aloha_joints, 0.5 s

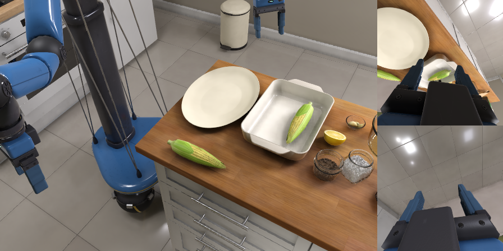R joints 52 41 78 0 -109 -132, 451 -689 237, 11 -13 -98, 98 -17 13, 78. L joints 0 30 89 12 -104 134, 641 173 195, 24 -20 -95, 76 64 6, 71. Torso joints 818. Camera 1010 -838 836, -41 55 -72, 83 55 -6
[0.005, 0.517, 1.559, 0.210, -1.823, 2.336, 0.76, 0.909, 0.722, 1.358, 0.008, -1.907, -2.299, 0.83, 0.818]

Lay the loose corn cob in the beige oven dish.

[0.046, 0.536, 1.415, 0.341, -1.637, 1.699, 0.68, 0.742, 0.586, 1.516, 0.043, -1.810, -1.804, 0.83, 0.818]
